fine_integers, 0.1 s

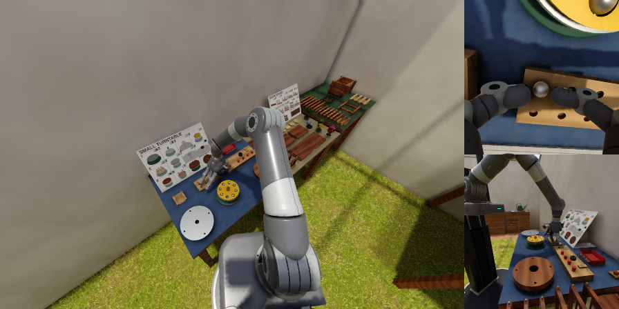R 602 201 826, -8 7 -99, -69 71 11, 22, tips 0 -24 158, 30 123 158, 0 21 160, -30 120 161. Base. Camera 18 150 1703, 66 -6 -75, -9 -100 0
60203,20143,82608,11604,-28685,-1527,2174,0,-2420,15801,3034,12315,15847,0,2084,16005,-3034,11974,16135,0,0,0

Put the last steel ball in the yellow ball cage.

60313,20145,82093,11623,-28703,-1521,1460,0,-2120,15801,3034,12517,15725,0,1584,16005,-3034,12444,15677,2,-1,-2
